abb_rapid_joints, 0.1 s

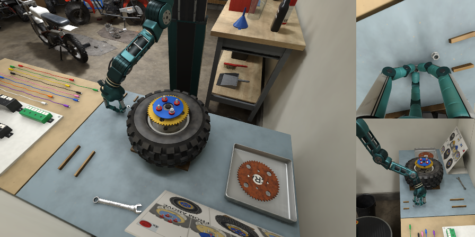R joints 25 23 48 -32 -39 -129, 481 -224 15, 0 0 -100, -56 83 0, 8, tips 0 -11 152, 12 7 152, -11 6 152. Torso joints 835. Base. Camera 961 175 615, -63 -13 -77, -22 98 1
MoveAbsJ [24.5,22.5,47.7,-32.2,-39.3,-128.8], vmax, fine, tool0;
g_MoveTo 8.2;
Set_thumb [0.0,-10.7,151.8];
Set_index [11.9,6.9,151.6];
Set_middle [-11.1,6.4,152.0];
Set_torso [834.6];
Set_base [0.0,0.0,0.0];

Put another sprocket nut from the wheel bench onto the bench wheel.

MoveAbsJ [24.5,20.6,54.7,-29.2,-43.6,-132.7], vmax, fine, tool0;
g_MoveTo 0.0;
Set_thumb [0.0,-2.6,147.7];
Set_index [1.6,1.3,146.3];
Set_middle [-0.8,0.8,146.5];
